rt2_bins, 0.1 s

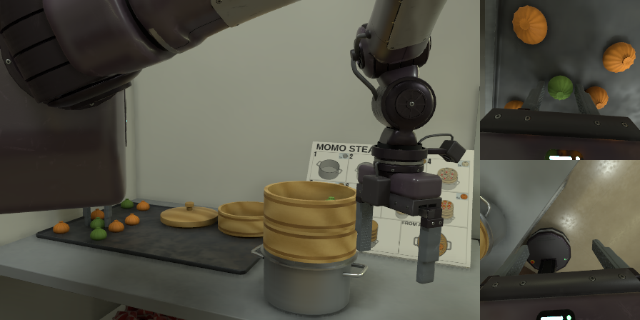R 473 -176 182, 0 0 -100, 0 -100 0, 110. L 147 678 24, 0 0 -100, 85 -53 0, 52. Base. Camera 61 -628 400, 37 92 -15, 93 -38 1

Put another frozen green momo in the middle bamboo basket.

0 128 128 128 128 128 128 0 128 128 128 128 128 128 135 128 128 128
